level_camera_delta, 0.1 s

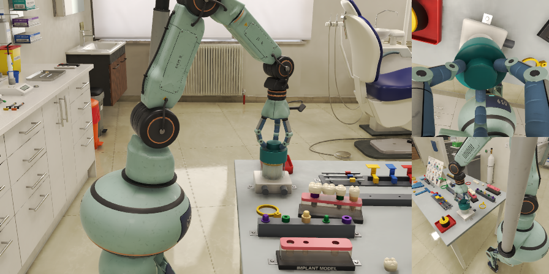R 223 521 1497, -1 100 -1, -29 -1 -96, 49, tips 0 -33 145, 28 14 146, -28 17 146. Base. Camera 1540, 0 32 95, 100 0 0

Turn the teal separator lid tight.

R500495500500500500523t500487501i514509500m488506500 B500500500
